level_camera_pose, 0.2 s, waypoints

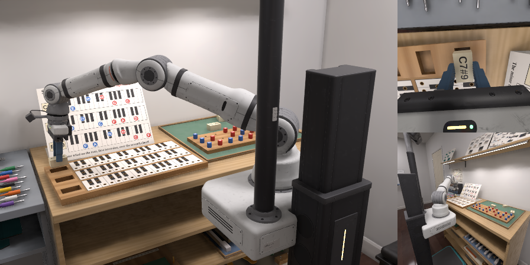R -505 513 1253, -10 99 -7, -51 1 86, 33. Base. Camera 586, -1 33 94, 100 2 0
R374628563490599493449501586033 B500500500

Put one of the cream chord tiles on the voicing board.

R374630563489599493449501586000
